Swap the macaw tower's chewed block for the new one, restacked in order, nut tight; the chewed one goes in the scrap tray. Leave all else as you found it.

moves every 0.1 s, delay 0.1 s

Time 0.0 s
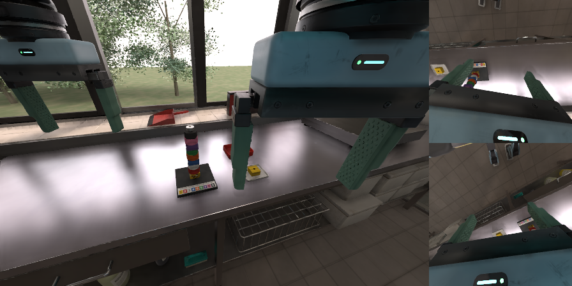C530 R521530281499600500400499499110e595497275 L441529312500600500400500499110e386500264

hold
B505499505
B516496519
B531492536
B544490550
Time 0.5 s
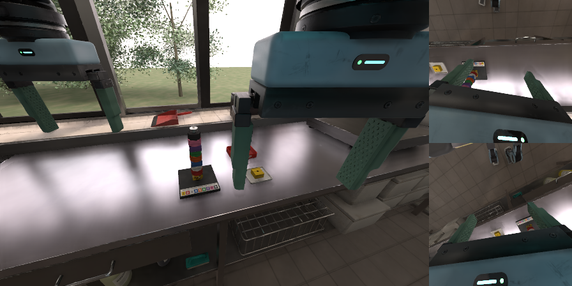C530 R521530282499600501400499499110e596497274 L441529312500600500400500499110e387501266

B552489558
B553488560
B549489556
B539491545
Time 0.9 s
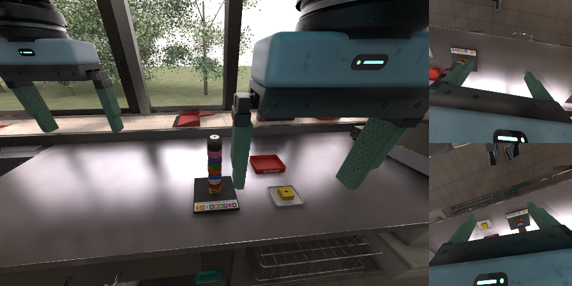C530 R521530281499600500400499499110e595496275 L441529312500600499400500499110e386500263

B525494530
B509498512
hold
hold
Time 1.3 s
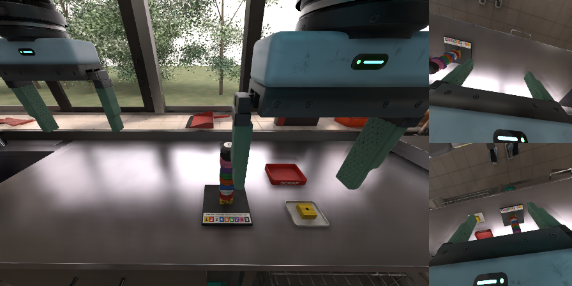C530 R521531281499600500400499499110e595496275 L441529312500600499400500499110e386500263

hold
hold
hold
hold
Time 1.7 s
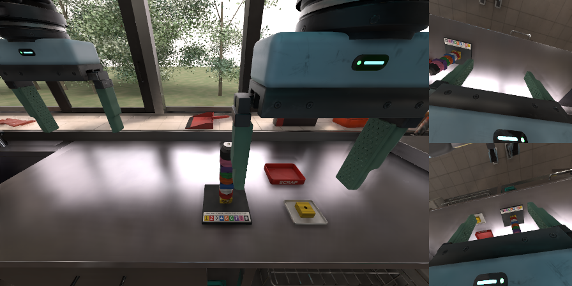C530 R521530281499600500400499499110e595496275 L441529312500600500400500499110e386500264

hold
hold
hold
R499503511500523500460 L506509503496494495500
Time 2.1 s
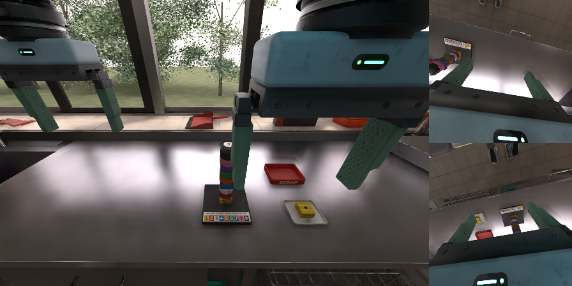C530 R521530281499600500400499499110e595497276 L441529312500600500400500499110e386500264

R497505521500546500460e496491492 L513519506491486490500
R496507526500553500460e494494497 L518527509487480487500
R495507528500553500470e492498503 L522532510484477484500
R495507530500553500500e490498504 L524533512483475482500
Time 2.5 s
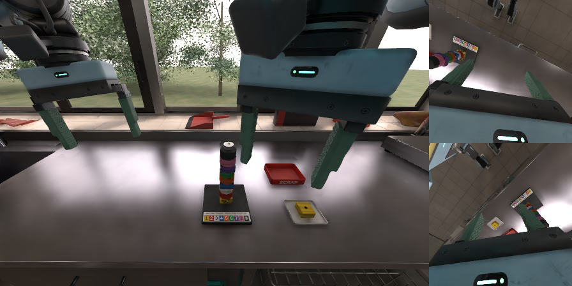C530 R519533292499600500426500568062e593494275 L448540316522596485406516470110e385506269

R495508530500553500500e490501506 L524534513483474481500
R496507529501553500500 L525532513484474481500
R496507528501554499500e489501507 L525532513484474482500
R495507528501554500500e487501507 L525531514484474482500
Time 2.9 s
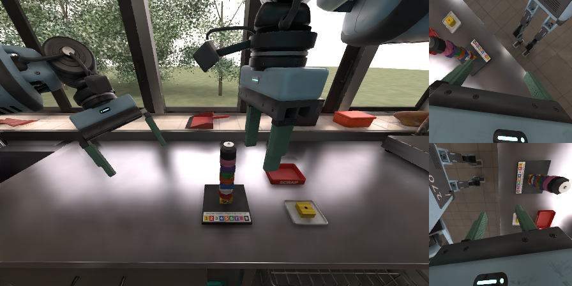C530 R517536303499600500489500599061e589494276 L458553321551583477428526436110e382515273

R495509529500554500500e485497503 L525533515483474481500
R496508529500553500500e485499505 L524534517483475481500
R495506529501553500500e485502508 L525533518484476480500
R496508529501553499500 L527536519485478480500
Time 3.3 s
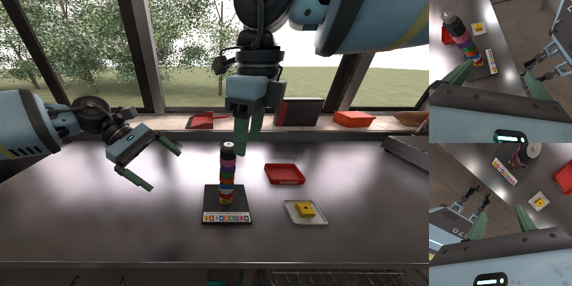C530 R515539316499600500565501576061e583494279 L469567328579559484466521408110e378527276

R496507529501554499500 L527538521487480481474
R495506528501554500500 L526537521489483482500
R495507529501553500500e481504508 L526537520491487482500e508546513
R496508529501553500500e480507510 L526537520494490482500e514550514
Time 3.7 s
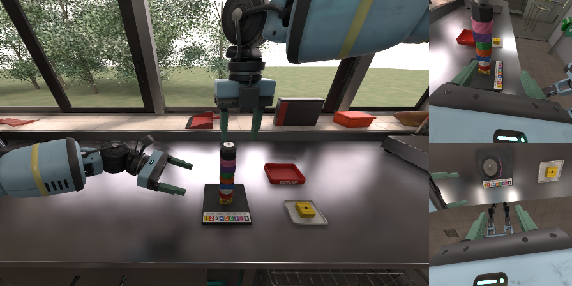C530 R513542329500600500600500504061e574494281 L480584336595532499497506400084e378545280

R496509529500554500500e477506508 L527537520496493483500e519555513
R496508529501554500500e478510511 L526535518498496485500
R496508528501553499500e479513512 L523531516500498487500
R497512523500553499500 L518525513501499489500
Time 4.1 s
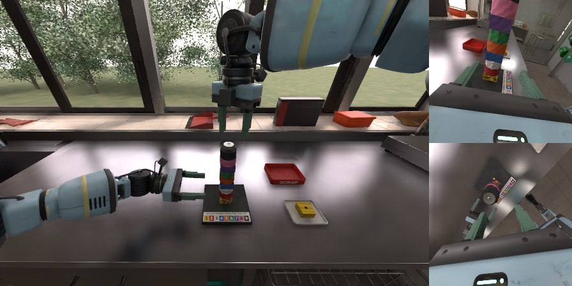C530 R511546342500600500571500429061e565498286 L491600345599509507507500400084e386567286

R498514517501553500500e488511509 L513518509501500492500
R499509509501554500500e495506504 L506509504
R501503503501550500500
R500498499501531499500
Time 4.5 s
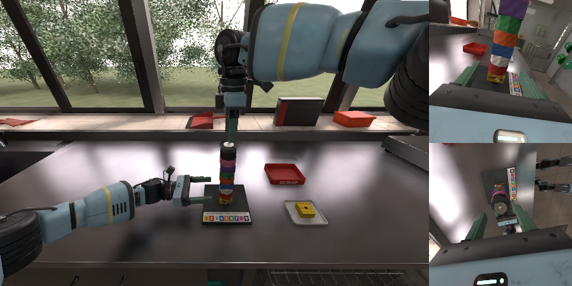C530 R510550349500600500489500401061e558502289 L496606348600500507507500400084e395579288

hold
R500501500500501500500
L501500500
R500500500
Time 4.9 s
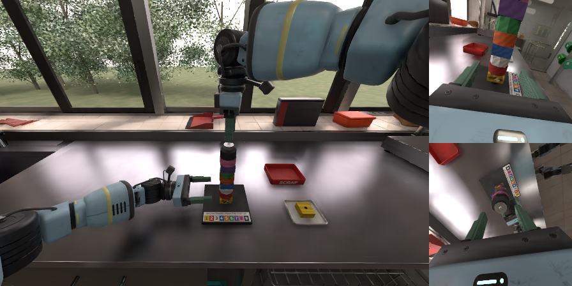C530 R510550349500600500479500402061e558502288 L496607348600500507507500400084e395580288

hold
hold
hold
R499507501500500501484 L508505501500500500488
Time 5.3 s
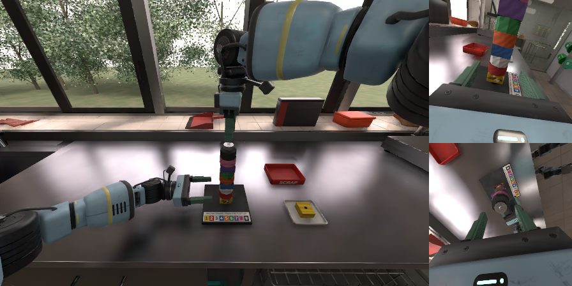C530 R510550349500600500480500402061e558502289 L496607348600500507507500400084e395580288

R498515501 L517510502
R499519500 L525513503
R499518500 L529512504
R499517500 L530508503
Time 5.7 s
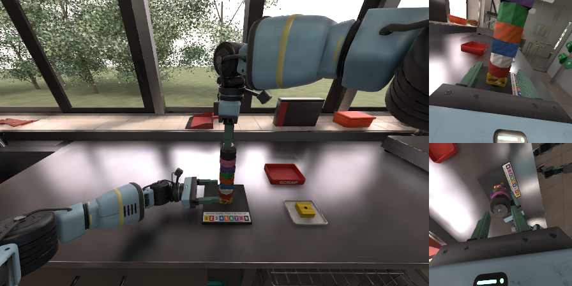C530 R509557349499600500480500402045e559503289 L504611349600500507507500400072e401583290

R500514500 L528504502
R500508500 L523501502
R500502500500500500460 L519500501500499500460
R500500500500500500460 L510500500500499500460
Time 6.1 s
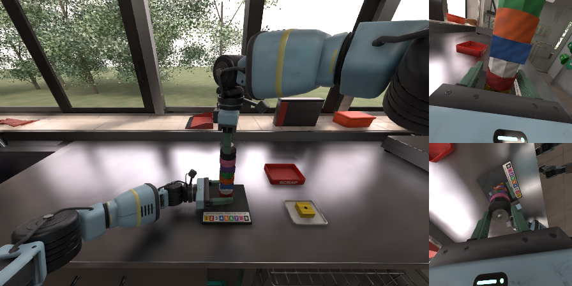C530 R509562349499600500480500402044e560504290 L515612350600500507507500400072e410586293

R500500500500500500462 L503500500500500500460
L500500500500500500460
L500500501500500500490
L500500501500500500490
R500500500500496500500 L500500501500500500490
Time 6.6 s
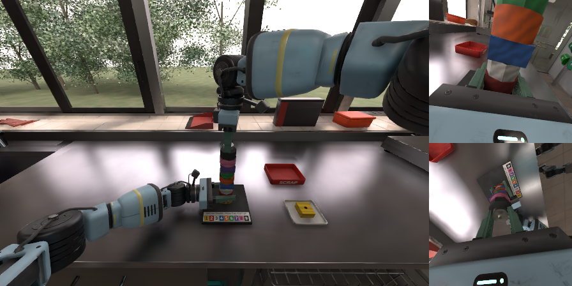C530 R509561349499600500480500402031e560504291 L517613350600500507507500400051e412586294

R500500500500477500500
R500500500500456501500
R500500500500447501500
R500500500500445500500
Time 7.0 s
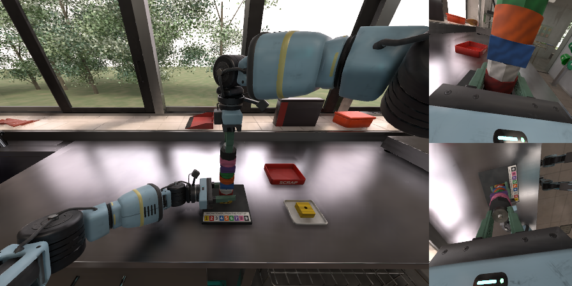C530 R509561349499600500524501403031e562507292 L517613350600500507507500400051e412586294

R500500500500445500500
R500500500500445500500
R500500501499446500500e501507504
R500500501499446500500
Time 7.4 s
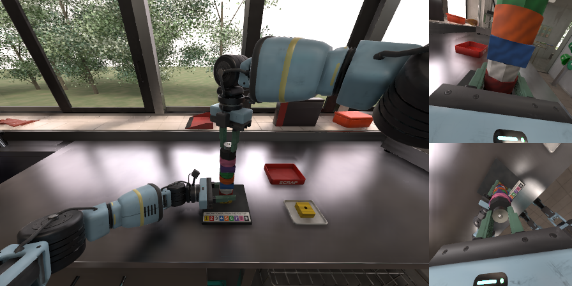C530 R509561349499600500588501453031e564511295 L517613350600500507507500400051e412586294

R499500501500445500500
R499500501500445500500
R499500501500446500500
R499500501500445501500
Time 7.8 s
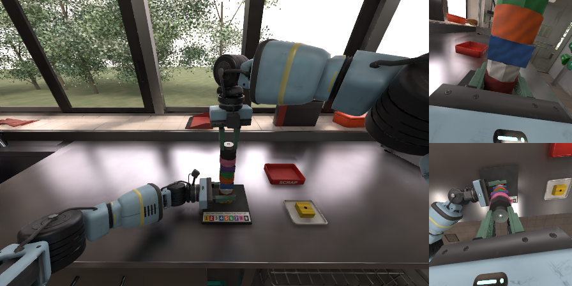C530 R509561349499600500594501533031e566514297 L517613350600500507507500400051e412586294

R499500501500445501500
R499500501500445501500e501505503
R499500501500445501500
R499500500499445501500
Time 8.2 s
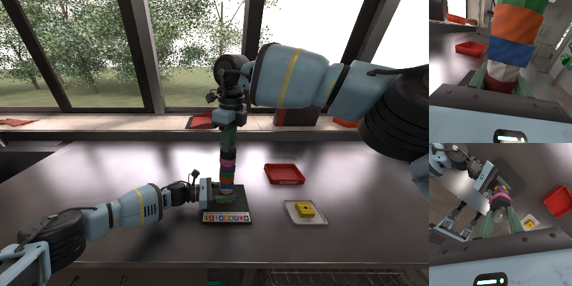C530 R509561349499600500548500588031e566516298 L517613350600500507507500400051e412586294

R499500500499446500500
R498500500499445500500
R498500500499445500500
R498500500499445500500
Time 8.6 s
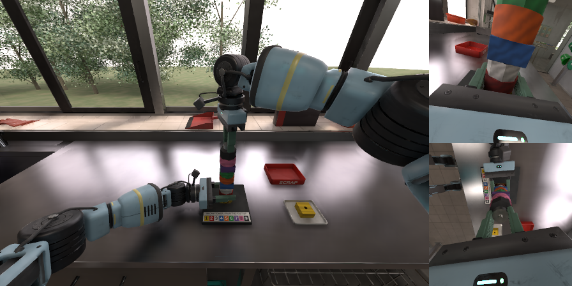C530 R509561349499600500467499594031e567520299 L517613350600500507507500400051e412586294

R499500500499445500500e501503500
R499500500499446500500
R499500500499445500500
R499500500499445500500
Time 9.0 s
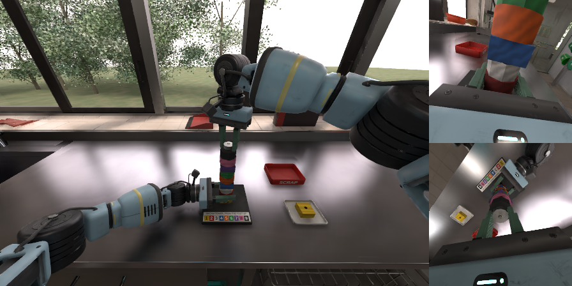C530 R509561349499600500408499539030e567522300 L517612350600500507507500400051e412586294

R499500500500445500500
R499500500500449500500
R499501500500468500500
R499501500500489500511
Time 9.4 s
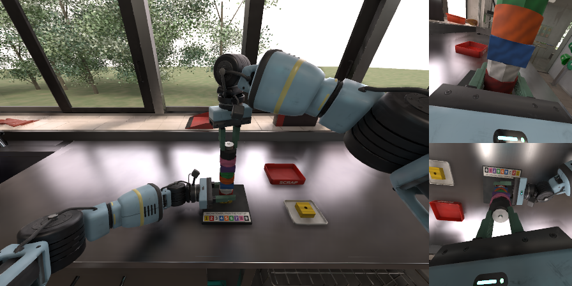C530 R509561349499600500411500455030e567524301 L517612350600500507507500400051e412586294

hold
hold
hold
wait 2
R500499500500523500509
